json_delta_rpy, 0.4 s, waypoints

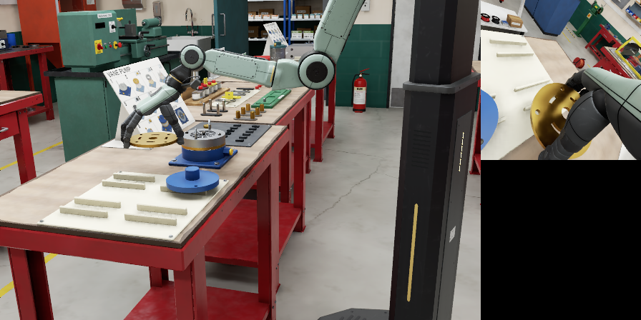R 552 370 98, 0 1 -100, 63 78 1, 115, tips 19 -16 145, 28 135 142, 5 133 146, -16 130 143. Base. Camera -507 1352 490, 58 -76 -30, -80 -60 -2

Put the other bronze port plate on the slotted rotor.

{"arm": {"position": {"x": -1.7, "y": -81.5, "z": 28.4}, "rotation": {"roll": 0.0, "pitch": -0.1, "yaw": -24.7}, "thumb": {"thumb_x": -2.9, "thumb_y": 26.0, "thumb_z": 4.0}, "index": {"index_x": -0.4, "index_y": -14.8, "index_z": 4.2}, "middle": {"middle_x": 0.0, "middle_y": -11.3, "middle_z": 1.7}, "ring": {"ring_x": 1.5, "ring_y": -7.3, "ring_z": 2.0}}}
